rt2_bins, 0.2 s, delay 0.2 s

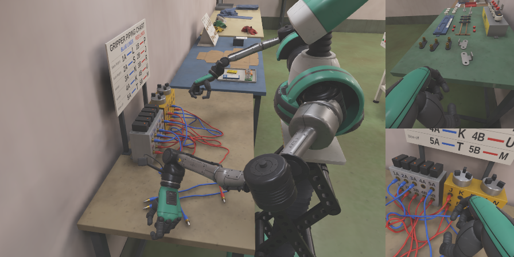R 436 -325 182, 0 49 -87, 100 2 1, 13, tips 17 27 106, 17 67 107, 6 44 74, -10 40 66, -22 39 60. L 455 438 127, 45 23 -86, 48 -88 1, 13, tips 18 -27 106, 17 -67 108, 6 -43 74, -10 -40 66, -22 -39 59. Base. Camera 232 960 818, 16 -84 -53, -98 -18 0

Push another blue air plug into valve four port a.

0 128 128 128 128 128 128 220 128 128 128 128 128 128 128 128 128 128 128 128 128 128 128 128 128 128 128 128 128 219 128 128 128 128 128 128 128 128 128 128 128 128 128 128 128 128 98 128
